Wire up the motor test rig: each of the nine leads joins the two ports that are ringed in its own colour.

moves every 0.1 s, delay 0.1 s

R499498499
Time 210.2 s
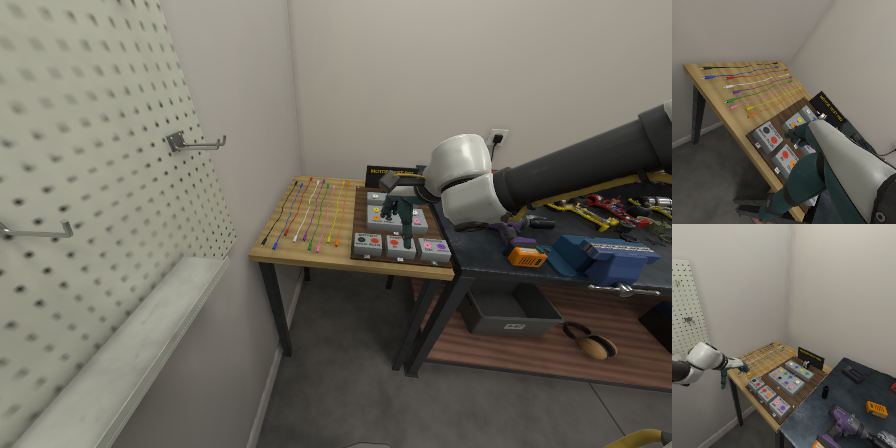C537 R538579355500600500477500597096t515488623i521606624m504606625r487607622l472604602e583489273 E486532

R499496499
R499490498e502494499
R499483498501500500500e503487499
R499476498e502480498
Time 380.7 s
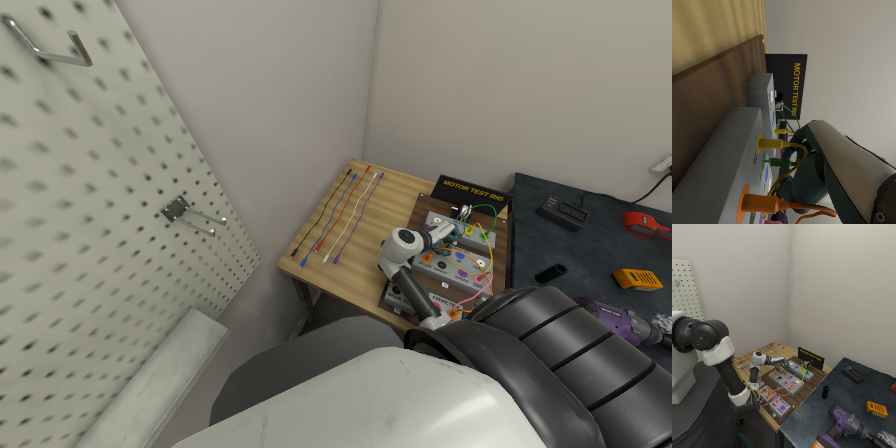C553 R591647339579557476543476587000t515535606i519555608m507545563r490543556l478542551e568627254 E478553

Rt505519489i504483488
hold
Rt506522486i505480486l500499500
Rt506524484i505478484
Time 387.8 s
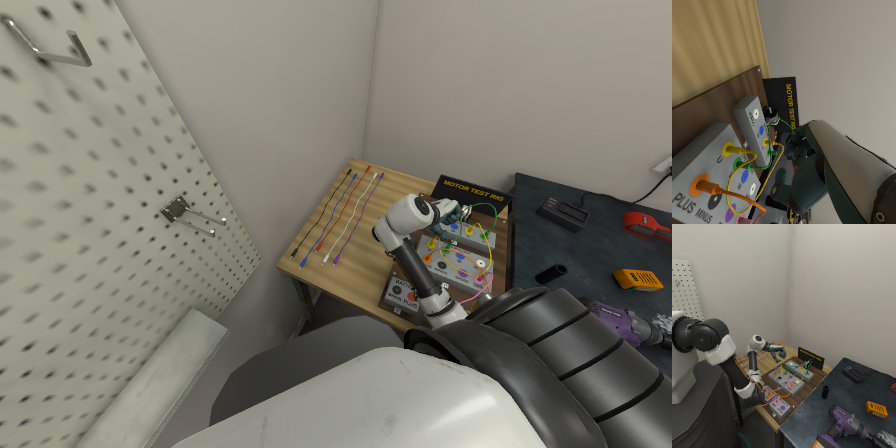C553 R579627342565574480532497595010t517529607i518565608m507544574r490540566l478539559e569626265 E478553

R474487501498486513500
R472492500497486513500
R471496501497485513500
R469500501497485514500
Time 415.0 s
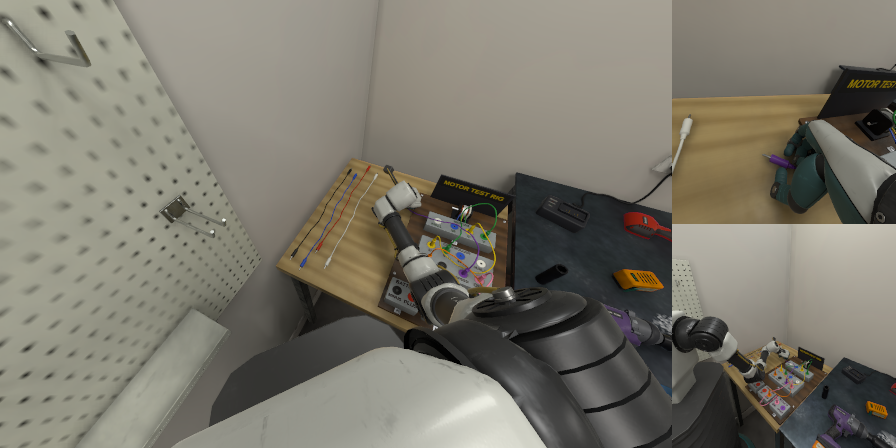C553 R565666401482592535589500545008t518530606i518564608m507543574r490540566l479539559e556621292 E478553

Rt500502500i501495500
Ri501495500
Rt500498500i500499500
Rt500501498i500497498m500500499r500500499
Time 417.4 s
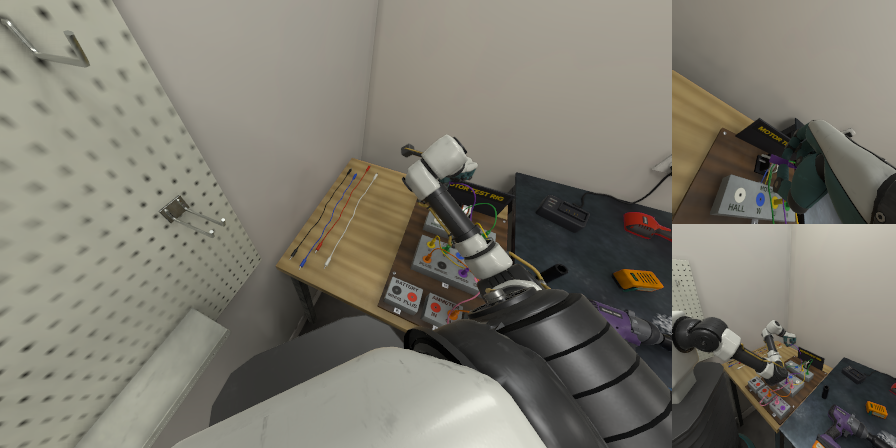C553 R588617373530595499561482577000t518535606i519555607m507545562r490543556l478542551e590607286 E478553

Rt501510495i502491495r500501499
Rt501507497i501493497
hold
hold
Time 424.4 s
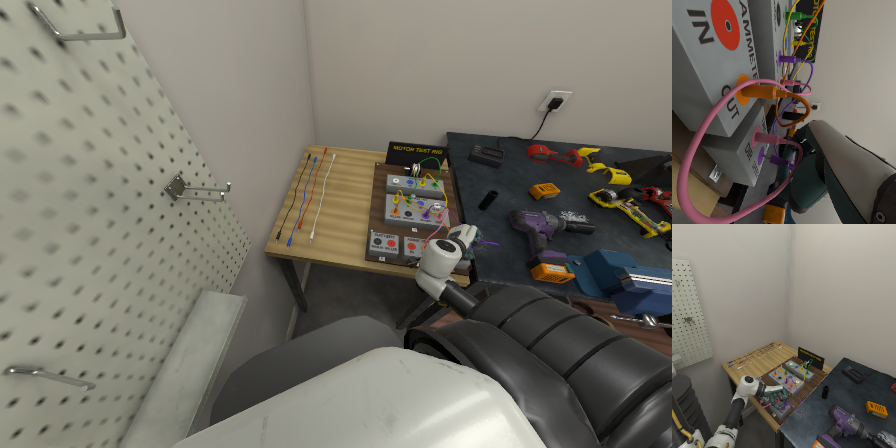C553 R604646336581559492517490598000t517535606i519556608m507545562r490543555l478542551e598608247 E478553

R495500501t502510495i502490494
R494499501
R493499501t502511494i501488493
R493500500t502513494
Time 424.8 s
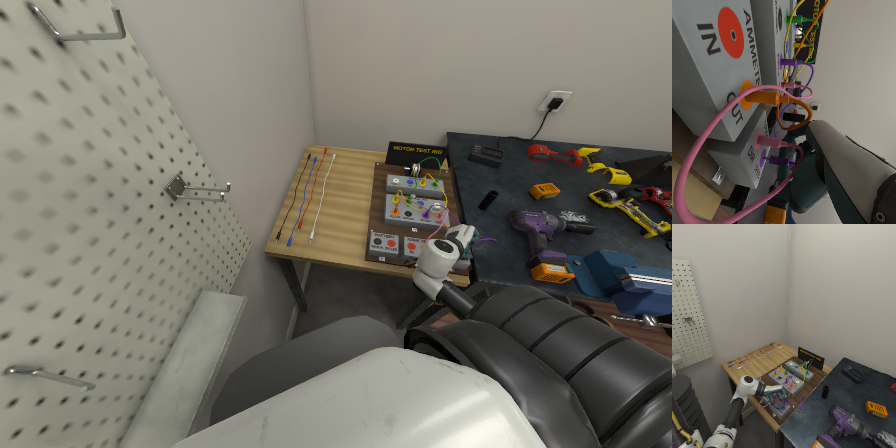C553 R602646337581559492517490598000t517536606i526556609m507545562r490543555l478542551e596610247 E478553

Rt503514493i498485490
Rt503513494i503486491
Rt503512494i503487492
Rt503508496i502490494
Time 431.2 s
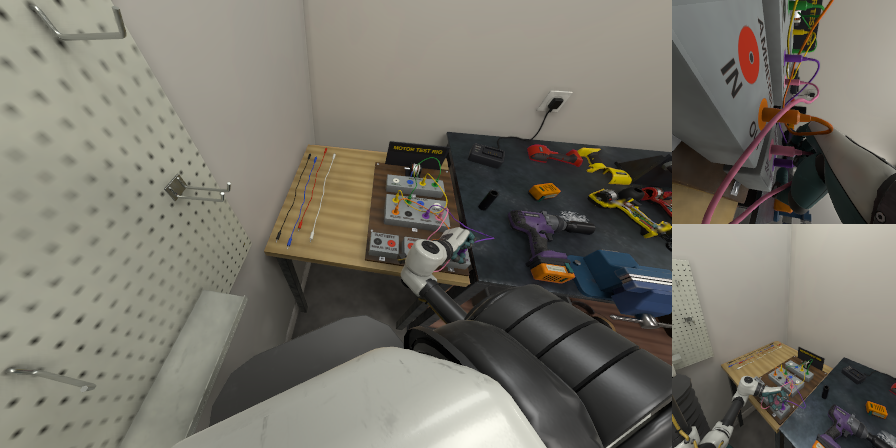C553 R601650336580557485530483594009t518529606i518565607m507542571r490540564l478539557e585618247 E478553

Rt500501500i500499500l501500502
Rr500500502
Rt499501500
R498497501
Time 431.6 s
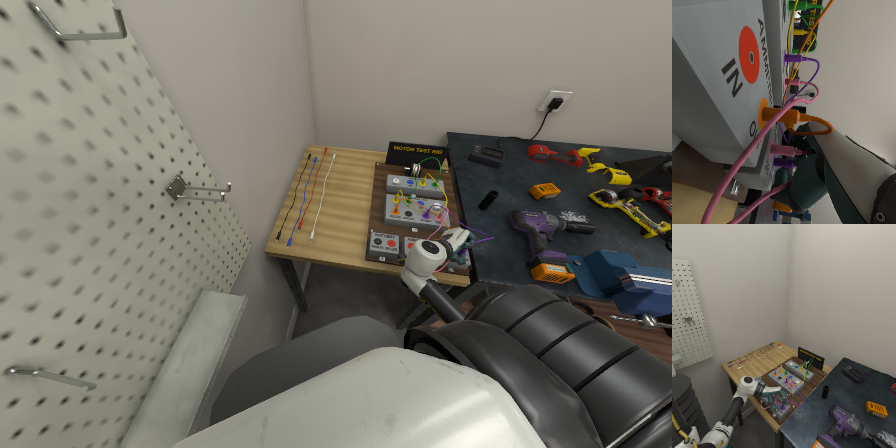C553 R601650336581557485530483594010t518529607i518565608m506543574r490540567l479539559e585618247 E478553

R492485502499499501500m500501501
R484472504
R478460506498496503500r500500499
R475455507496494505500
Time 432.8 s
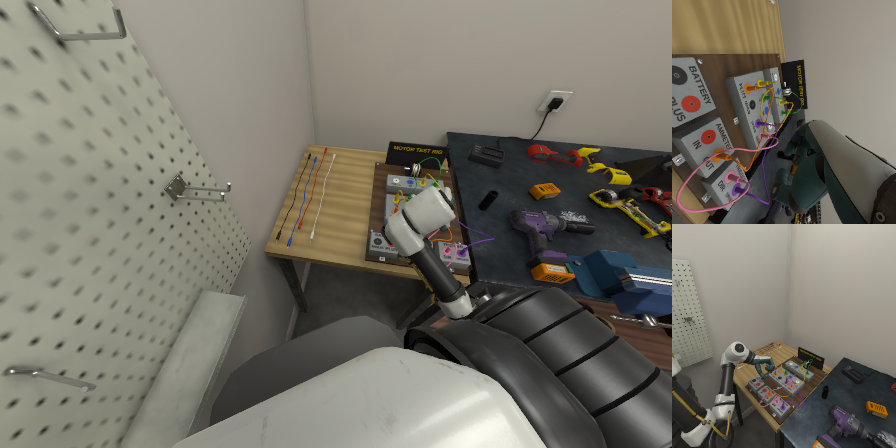C553 R569620345561579500491507599010t517529607i518565608m506544574r490540567l479539559e576623266 E478553

R463499509493485512500
R462501509493486512500
R461503509493486512500
R461505509492485512500
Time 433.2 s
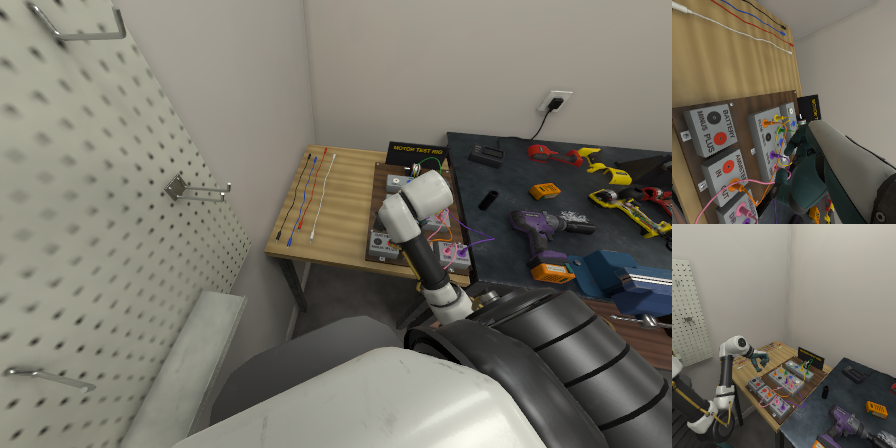C553 R553621349547588503468513594010t517529607i518565608m506544574r490540567l479539559e566625273 E478553

R460506509492485511500
R460508509492485511500
R459510509492485511500
R460511509492486511500
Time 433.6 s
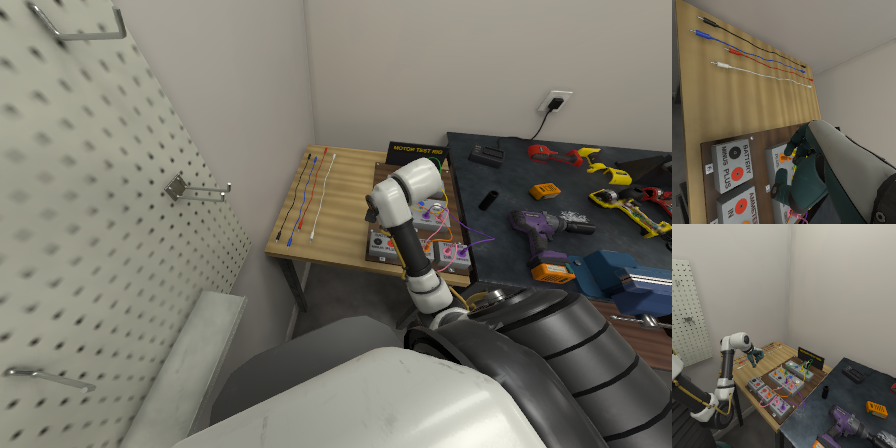C553 R539624352533594501449517584010t517529607i518565608m506544574r490540567l479539559e559626278 E478553

R460514509491486511500
R460516509491486511500
R460518509490485510500
R461520509490485510500
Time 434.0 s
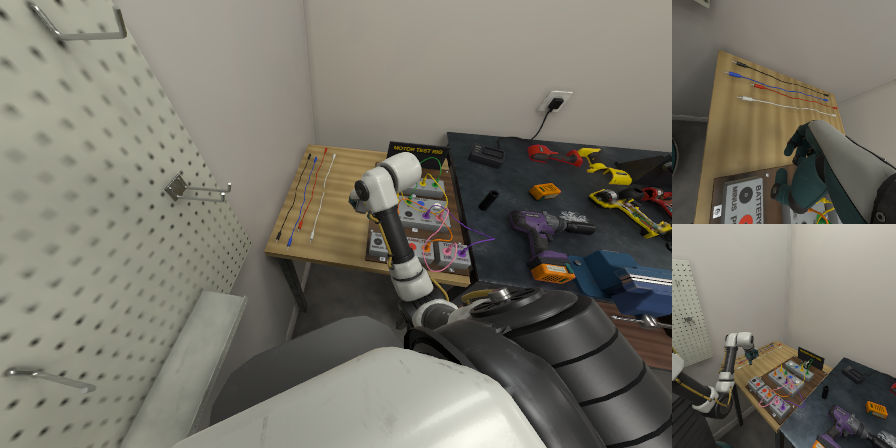C553 R520632357518598492428518567010t517529607i518565608m506544574r490540567l479539559e547626285 E478553

R462522509491486510500
R462523508491486510500
R462524507490486510500
R462525506490486510500
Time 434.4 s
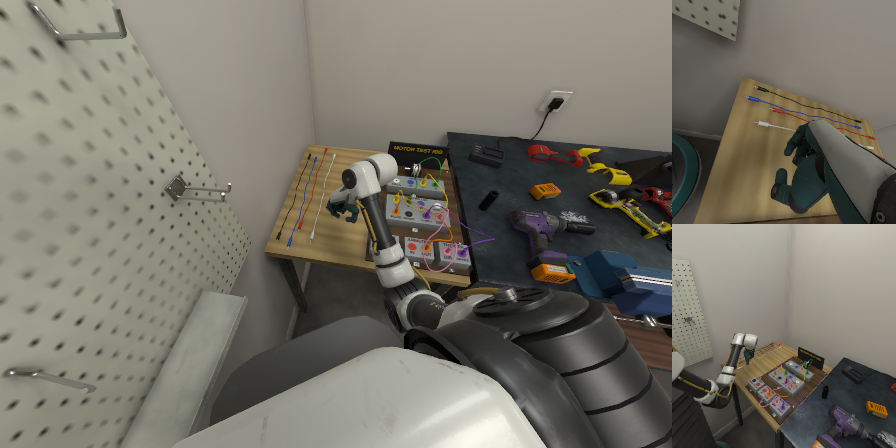C553 R505641360508598482415516550010t517529607i518565608m506544574r490540567l479539559e541624289 E478553

R463526505491486510500
R463526503491486511500
R465526502492487510500
R467525501493488509500
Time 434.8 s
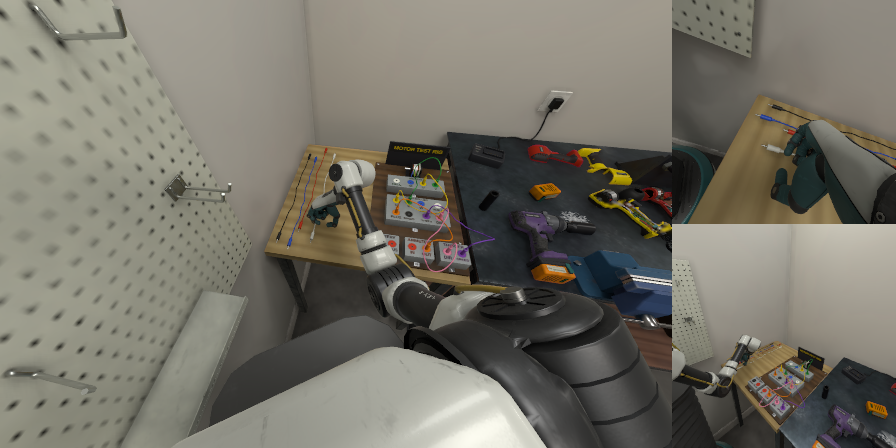C553 R489652361498595468405508529010t517529607i518565608m506544574r490540567l479539559e532620295 E478553

R476522499495492507500
R485518498497495505500
R493511497
R497503498500499501500
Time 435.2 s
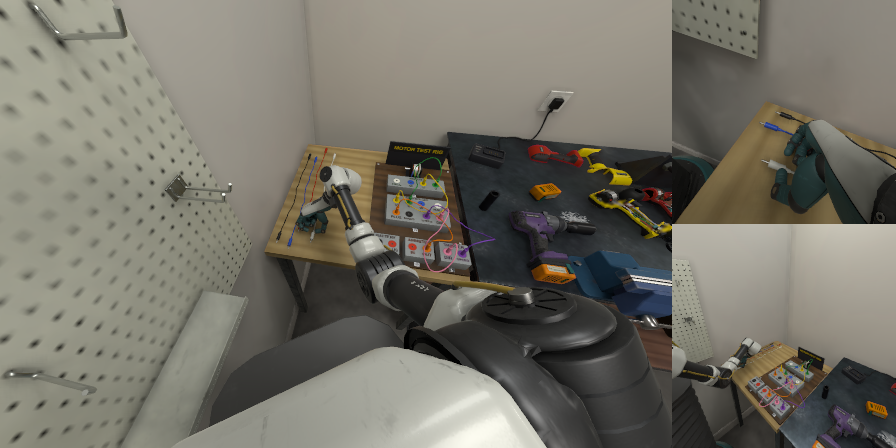C553 R480662361494592461402501517010t517529607i518565608m506544574r490540567l479539559e526615301 E478553

R499500499
hold
R500499499
hold
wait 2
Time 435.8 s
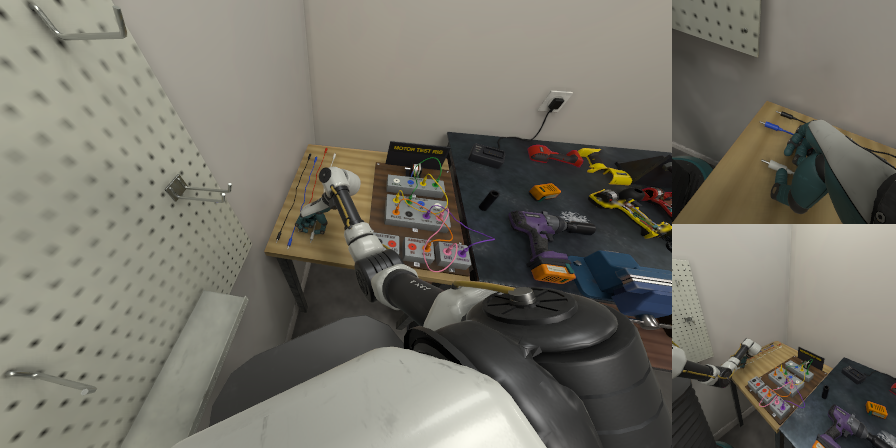C553 R480662361494592461401500517010t517529607i518565608m506544574r490540567l479539559e526615302 E478553

hold
hold
R500498498
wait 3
R501503498
R501507498
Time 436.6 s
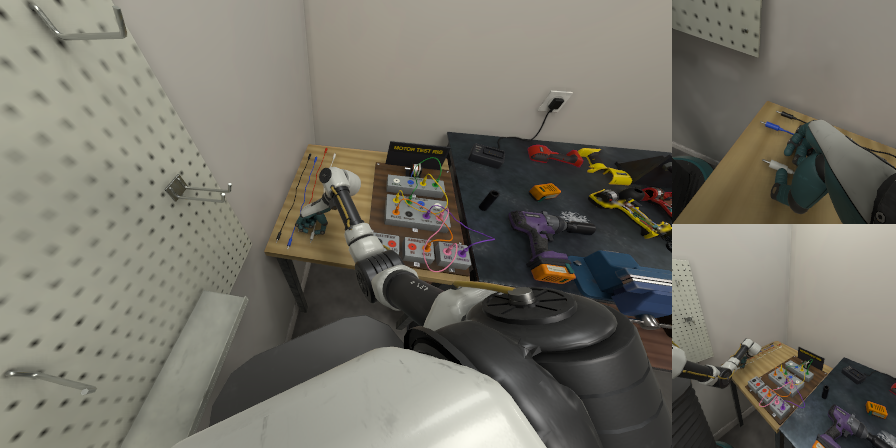C553 R480662361494592461401500517010t517529607i518565608m506544574r490540567l479539559e526615301 E478553

R501508499
R500506500
R500503499
hold
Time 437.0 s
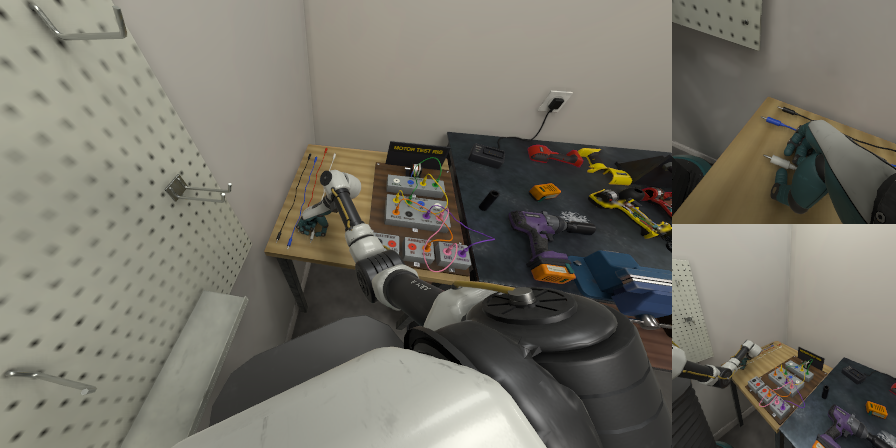C553 R481666361494592461401500517010t518529606i518565608m506544574r490540567l479539559e526615302 E478553

hold
Rt500505500i500495500
R499501498
hold
Ri501495500
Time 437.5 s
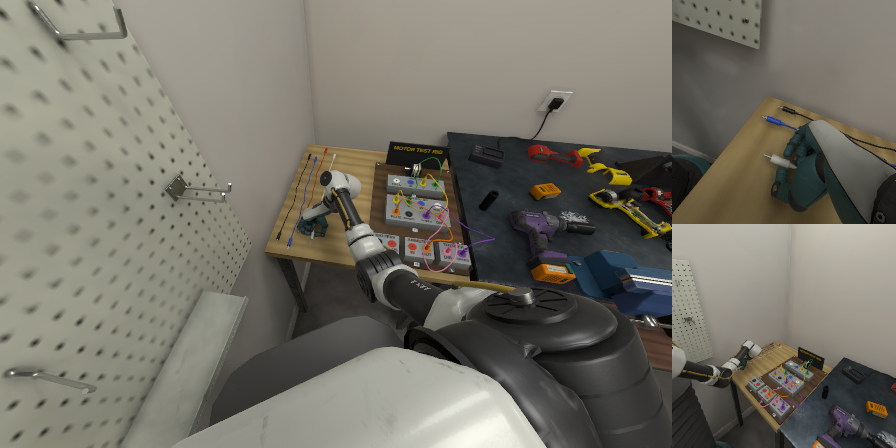C553 R481666361494592461401500517005t518532606i518562608m506544574r490540567l479539559e526615302 E478553

R500501498500499500500
Rt499497500i500495500
R500500498500500500500t500498500i499500500
Rt500503498i500497498m500499498r500500498l500500499
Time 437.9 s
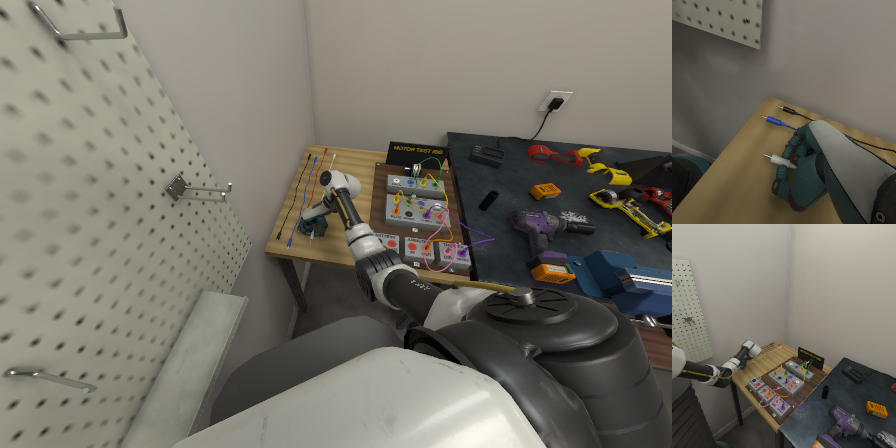C553 R480666361494592461401500516003t518533606i518557608m506544574r490540567l479539559e526615302 E478553

Rt500508497i501494496m500500497r500500497l500500497
Rt501510496i502491495m500500497r500500497
R500497499t500507497i501492497m500500497r500500497l501501497
R501486498501501500500t501510495i502490495m500500497r500500497
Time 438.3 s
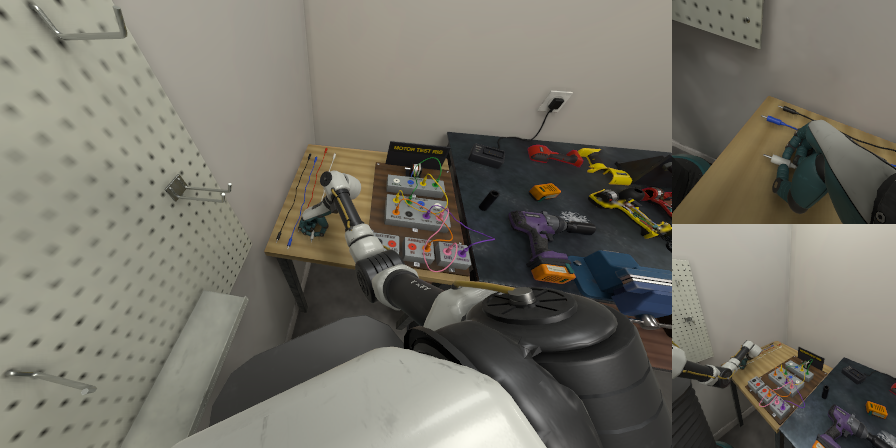C553 R481666361494592461401500516000t518535605i519556606m506544572r490540564l478539557e526615302 E478553

R503473496501502501500t500506497i501494497m500500497r500500497l501501498
R506463491502503501500t500505498i501495498m500500497r500500497l500500498
R510458487503504500500t501506497i501494497m500500497r500500497l500500498
R512455483504506500500t501508496i501493496m500500497l500500498
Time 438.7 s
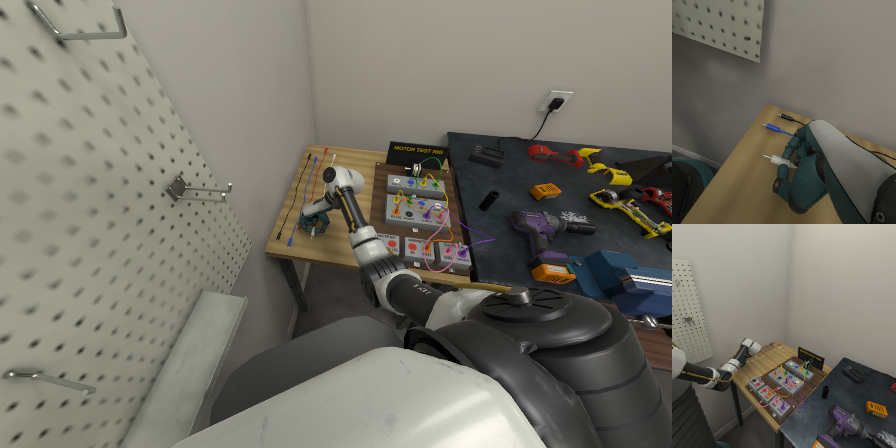C553 R482657359492593463402499519000t518535605i519556607m506544568r490540560l479541554e529618298 E478553

R514453481505507500500t501510495i502491494m500500497r500501498l500501498
R516452479506508500500t501511494i502490493m500500497r500501498
R517452478507509499500t502513493i503488493m500501498
R520454479508511497500t502514492i503487492m500501498r499501499l500501499
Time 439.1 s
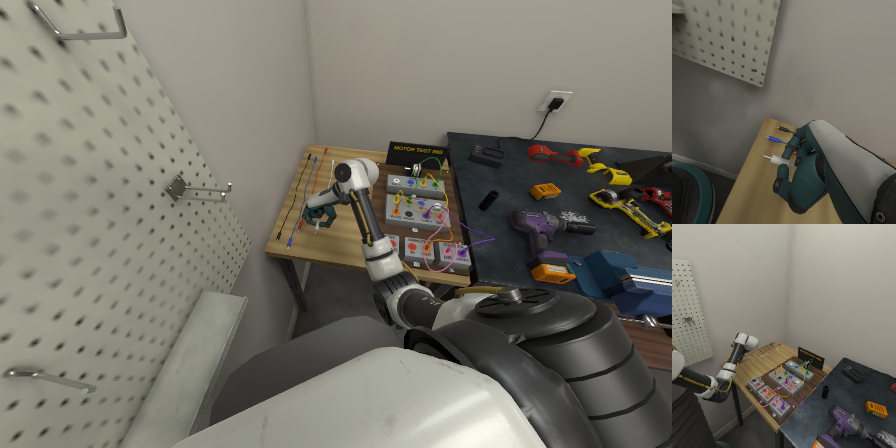C553 R489636352488596473405497530000t518535605i519556607m506544564r490541557l478541552e538624289 E478553

R523458481509512496500
R528464487510513495500t502516492i503485492r500501499
R531473495510513493500r500502499
R533481503509513491500
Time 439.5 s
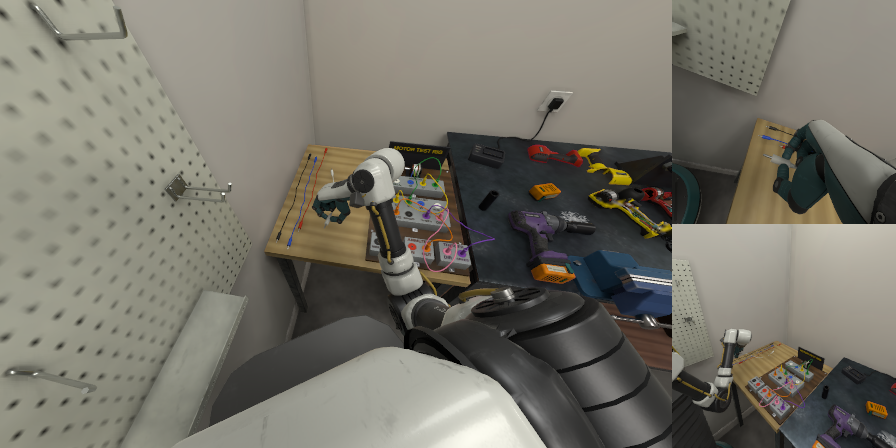C553 R500620346491599489412497547000t518535605i519556607m506545562r490541556l478542551e548625286 E478553

R534486508509513490500
R536490513508513489500
R537492515508514488500t501512493i502489493
R538494517507514488500t502510494i502491494
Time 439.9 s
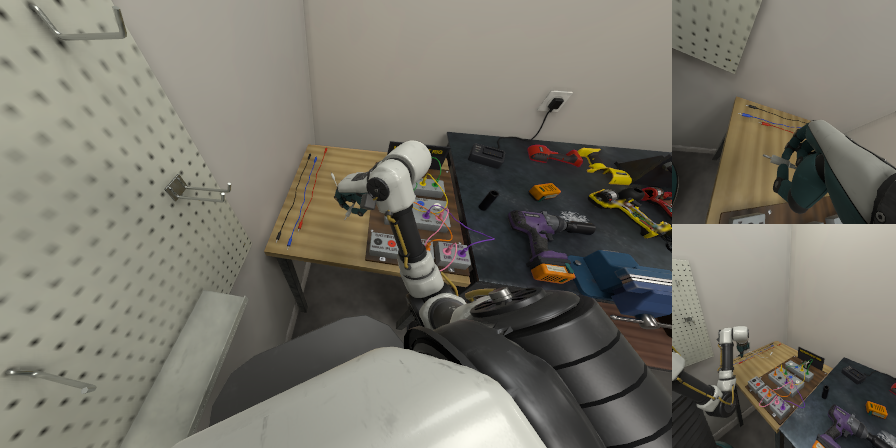C553 R514616350503600501421502561000t518535606i519555608m506545562r490543556l478542551e555624287 E478553

R539495518507513488500t502512494i502490494
R540497519507513487500t502511494
R540498519507513487500t502509495i498492495
R540498520507513487500
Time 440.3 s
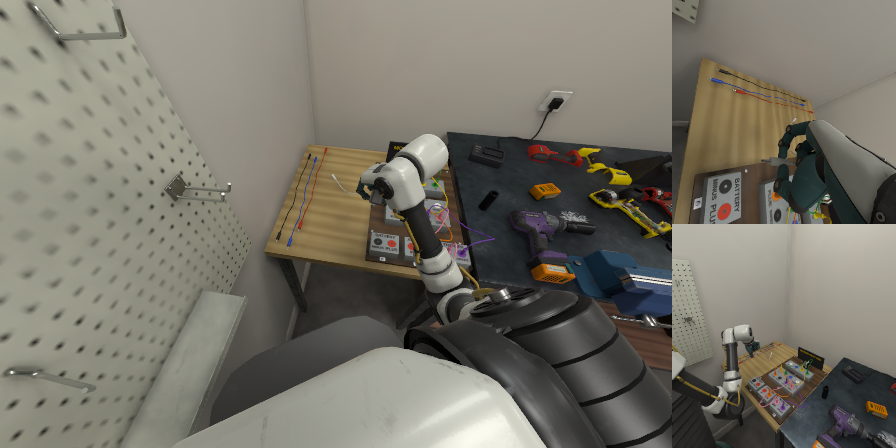C553 R533614359523597509437508578000t516536606i526554607m506545562r490543556l478542551e567620288 E478553

R541498521507513487500t504510495i496492495
R542499521506513487500t503512494i500490494
R543501521506514487500t502513493i501488493
R544503521507514487500t503515491i499486491
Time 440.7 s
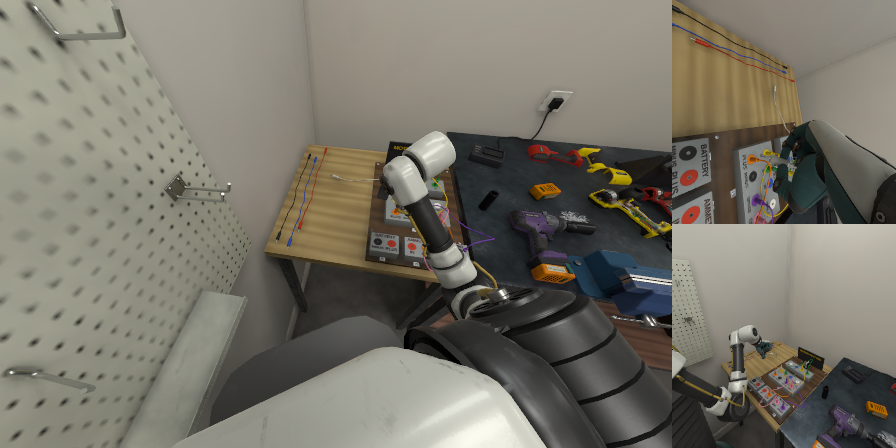C553 R550613367540591511453510587000t518535606i523555608m506545562r490543556l478542551e573617289 E478553

R544504521507513487500t503517490i499485490
R545505521507513487500i503485490
R545508520507513487500
R545514519507513487500
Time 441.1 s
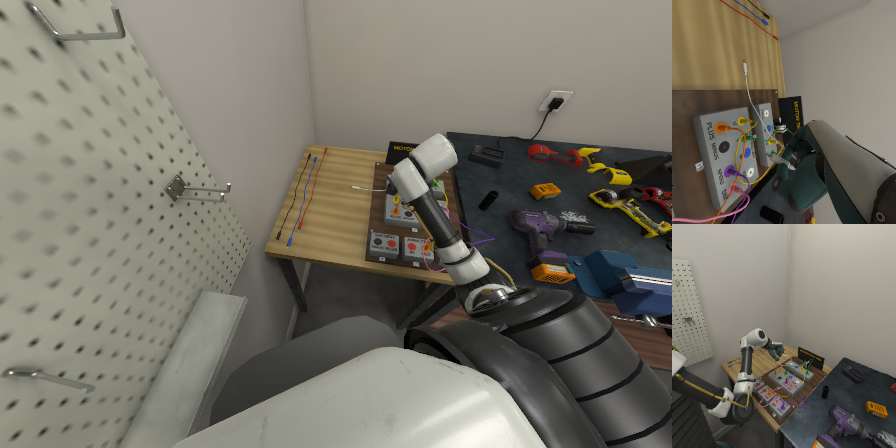C553 R570615376558581510473508596000t519536606i519556608m506545562r490543556l478542551e579614288 E478553

R543519517507512487500
R540526515507511488500
R536533513507510489500
R527539509507508490500
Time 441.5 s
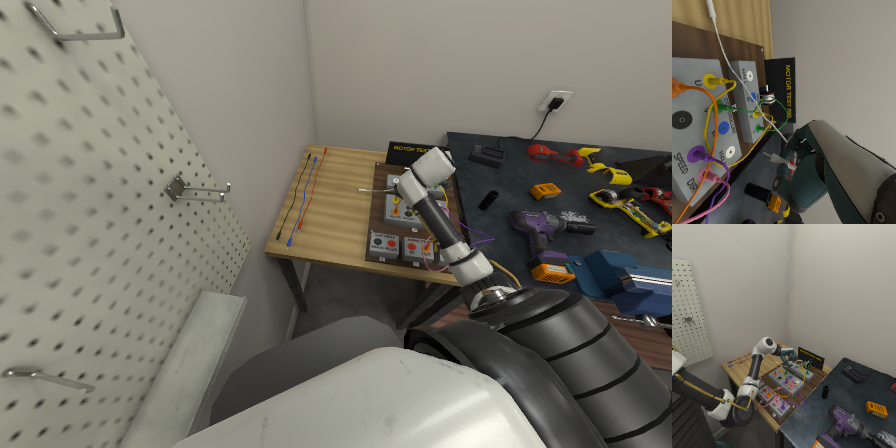C553 R591624384574567504493501600000t519536606i519556608m506545562r490543556l478542551e580615285 E478553

R517541505505505492500
R508537502503503495500
R502528500502501497500t502514492i503486491
R499516499t502512493i503488491
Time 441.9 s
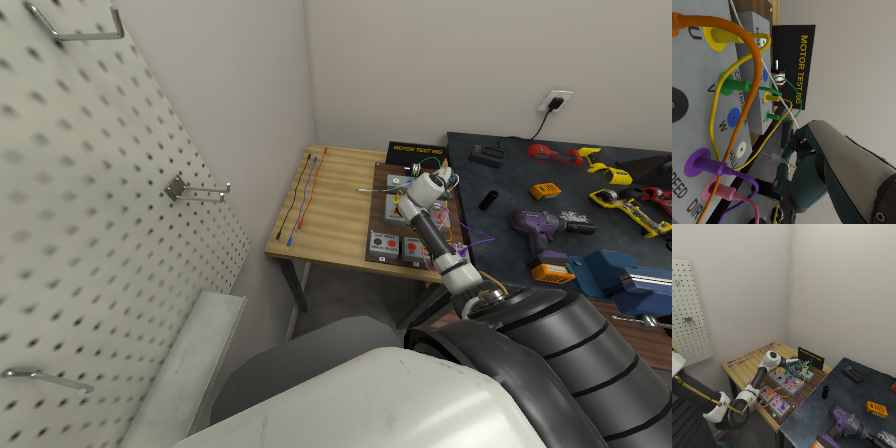C553 R598638386580560502500496600000t519536606i519556608m506545562r490543556l478542551e575618283 E478553

R499507499t501508496i502492495r500501499
R499502499t501507497i502493496
hold
Ri501493495
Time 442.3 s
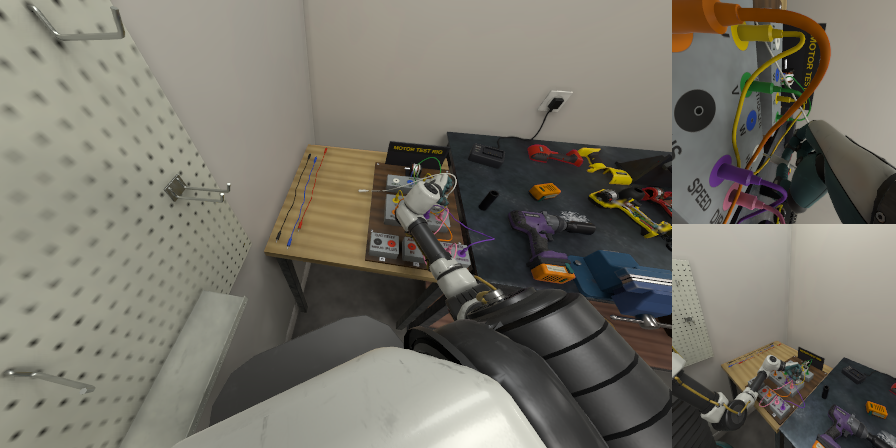C553 R598644386581559503500495600000t519536606i520556608m506545562r490544555l478542551e573619282 E478553

hold
hold
hold
hold
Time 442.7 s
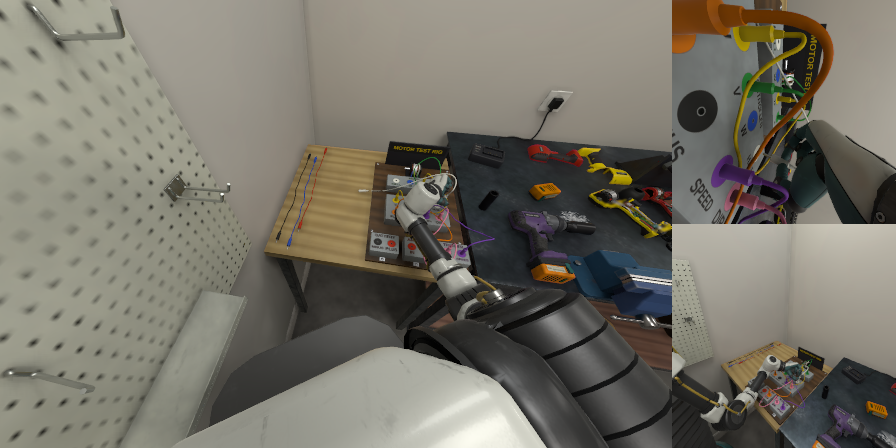C553 R598644386581559503500495600000t519535606i519556608m506545562r490544555l478542551e574619282 E478553

hold
hold
R500500500495500500500
R501503501491500500500
R501504501
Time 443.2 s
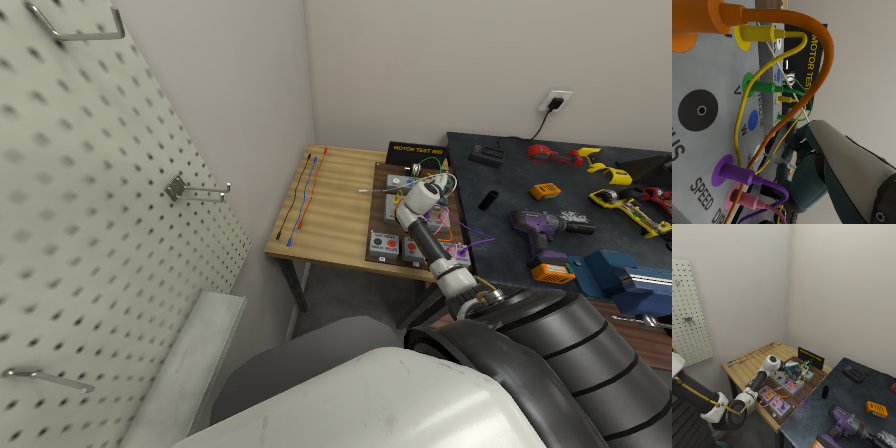C553 R599644386581559500500499600000t519535606i519556608m506545562r490544555l478542551e572619284 E478553

R500504500498500500500
R499504499
R499502499
R498501499t499509496i501491495
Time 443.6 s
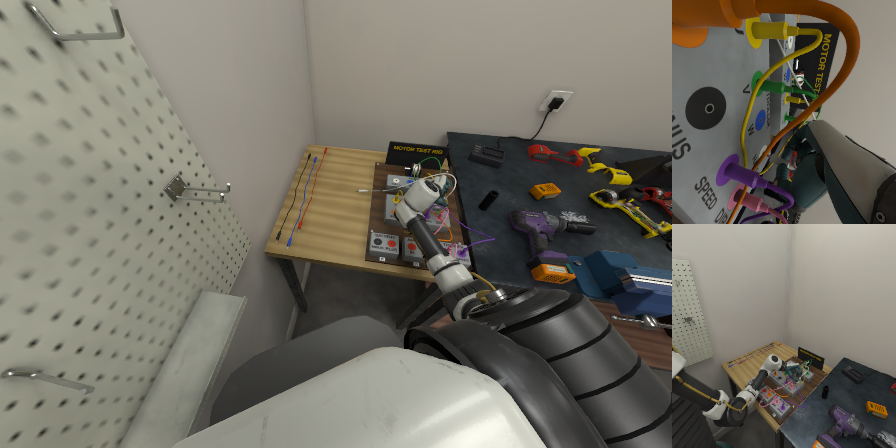C553 R599647386581559498500503600000t519535606i519556608m506545562r490544555l478542551e572619284 E478553

R497500499
R496499499
R495498499
R494499499
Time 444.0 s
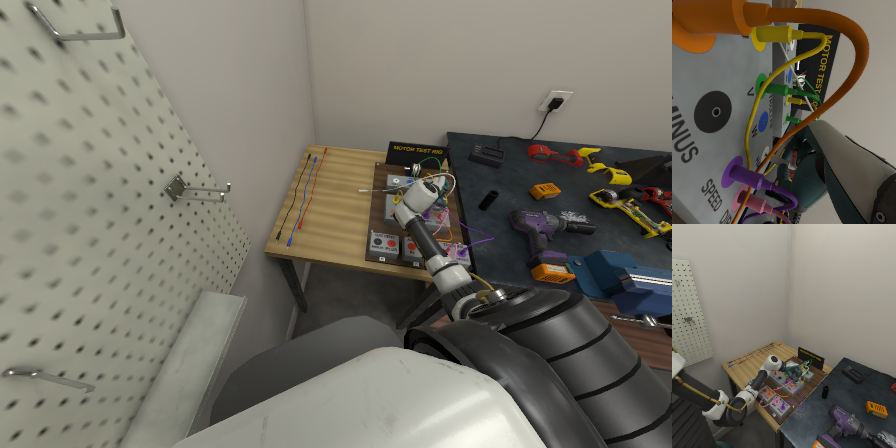C553 R598647386581559498500503600000t518536606i518556608m506545562r490544555l478542551e571620285 E478553

R495499499t501510495i502489494
R496499499t502512493i503487492
Rt502514492i503485491
Rt503516490i504484489
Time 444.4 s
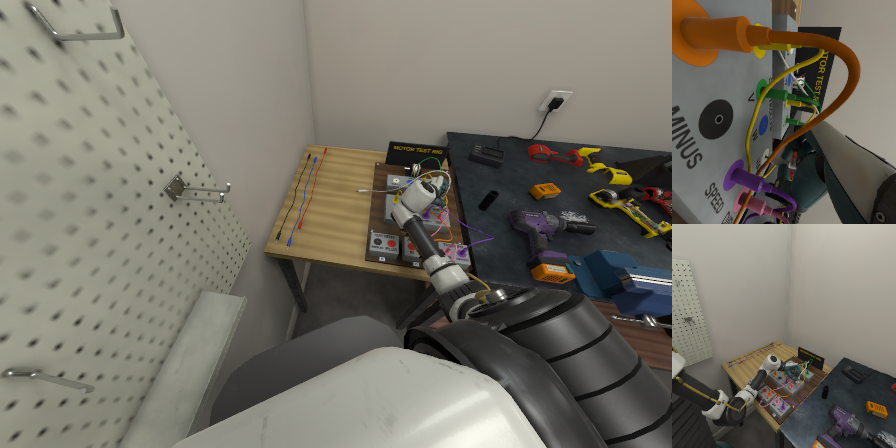C553 R597647386581559498500503600000t517536606i518556609m506545562r490544555l478542551e570620285 E478553

Rt503518489i504482487
Rt503519489i504481487
hold
hold
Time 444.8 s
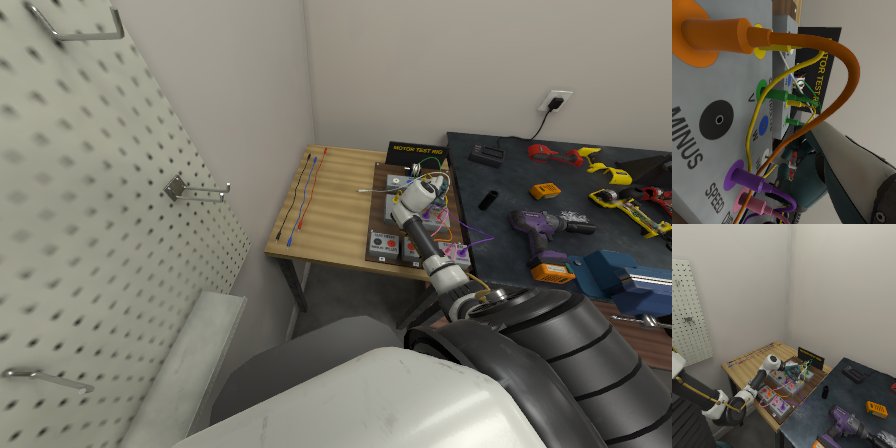C553 R597647386581559498500503600000t517537606i518557609m506545562r490544555l478542551e570620285 E478553

hold
hold
hold
R498500499500501500500
R498500499500502500500t504523484i506476481
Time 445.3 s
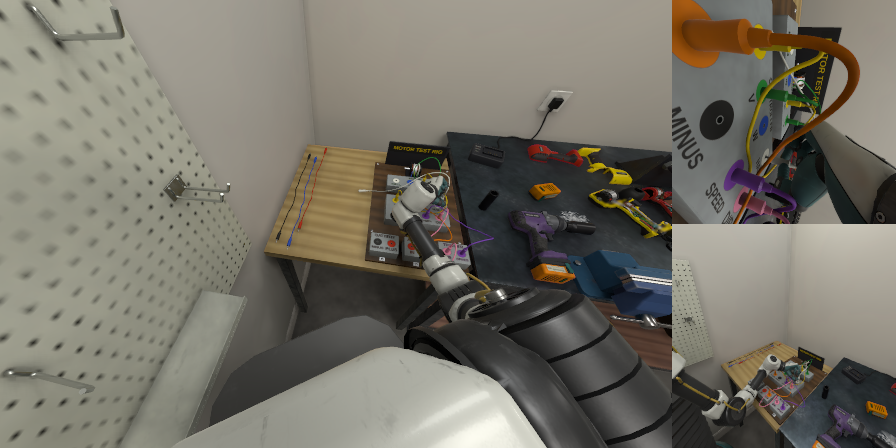C553 R597647386581559498500503600000t517537607i518557610m506545562r490544555l478542551e570620285 E478553

R498501499501503500500t504524483i506475480
R498503499502504500500
R497504499501505501500t504524482
R497505498501506501500
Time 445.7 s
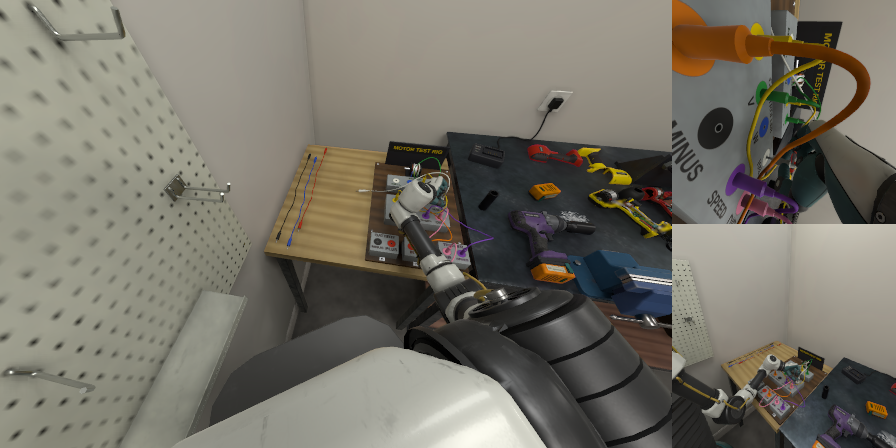C553 R597647386581559494506501600000t516537606i518557610m506545562r490544555l478542551e567620286 E478553

R498506499500505500500
R499505499500505500500
R499505499
R499505499
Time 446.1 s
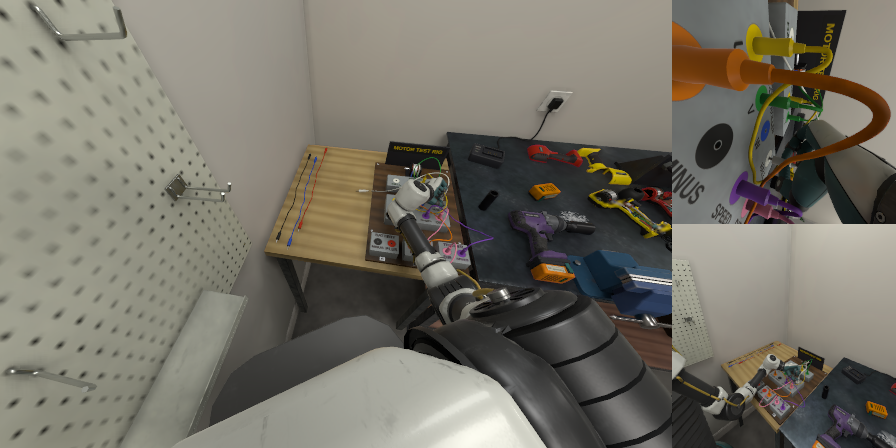C553 R597648386581558490512500599000t516537606i518557610m506545562r490544555l478542551e565620288 E478553

hold
hold
hold
hold
hold
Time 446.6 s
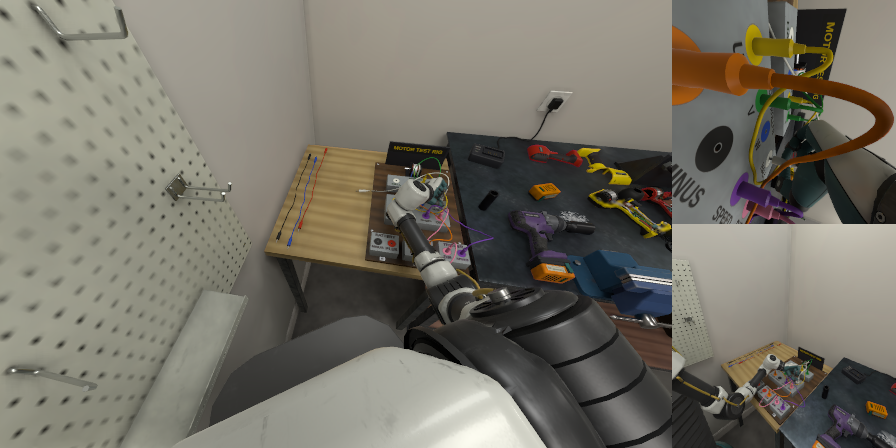C553 R597648386580559490513500599000t515537606i518557610m506545562r490544555l478542551e565620289 E478553

R499506498501498500500t506525482i507474479
R498507498502496500500
R499509497504492500500
R499510497504488500500
R499510496502486500500
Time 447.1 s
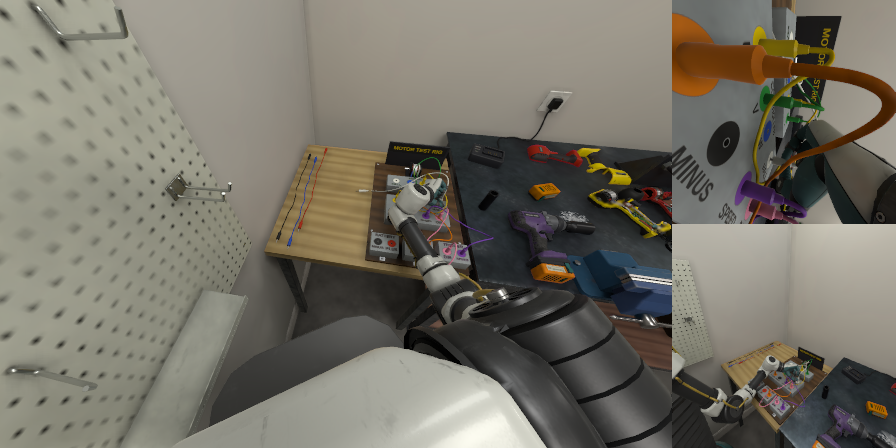C553 R597649386582558500504495600000t514538606i518557610m506545562r490544555l478542551e569621283 E478553

R499509497500487501500
R499506498500491500500
R499505498499495500500
R500505499
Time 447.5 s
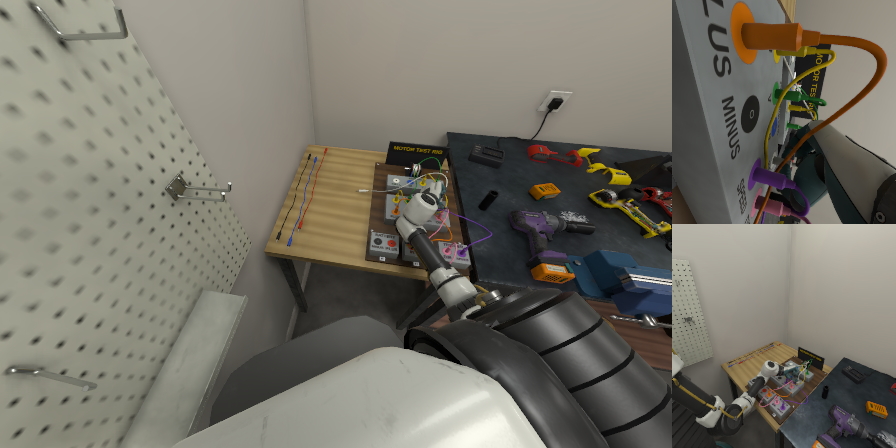C553 R596650386581558512490493599000t514538606i518557610m506545562r490544555l478542551e574621279 E478553

R500505499499498501500
hold
hold
hold
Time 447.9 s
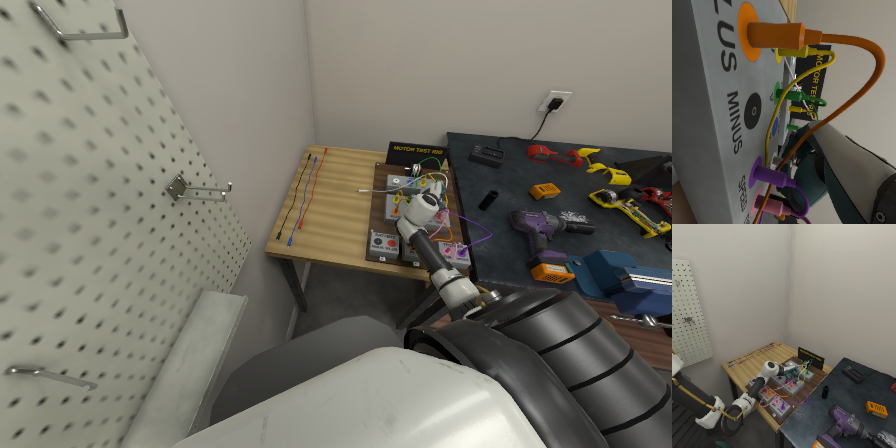C553 R596650386581557514488494599000t514538606i518557610m506545562r490544555l478542551e575621278 E478553

R500506499500501501500
R500507499500504501500
R500507499500508501500
R500508499500512501500
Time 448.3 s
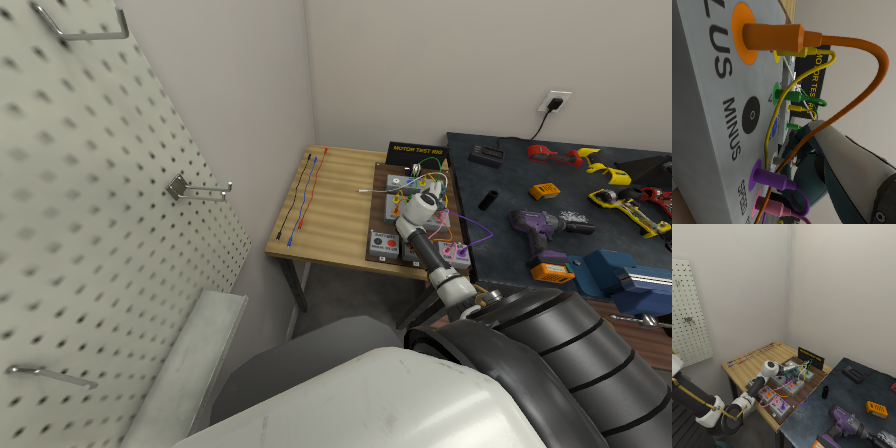C553 R596650387581558509494493600000t514538606i518557610m506545562r490544555l478542551e572621280 E478553

R499507499500514501500
R499507499499513501500
R499507499499509500500
R500507499499505500500
